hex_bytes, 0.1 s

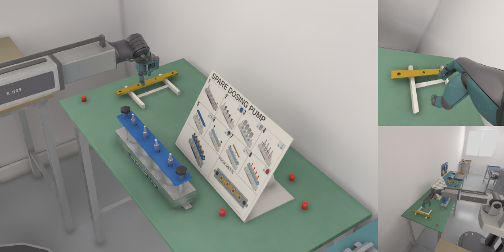R -179 1116 1691, 0 100 0, 19 -1 98, 50, tips 14 15 122, 24 80 123, 6 80 123, -8 32 78, -18 32 70. Base. Camera 1220, -1 63 78, 100 1 0

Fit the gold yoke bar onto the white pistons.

8078608238017FF709777800800800800800800800800800800800800800800800800800800
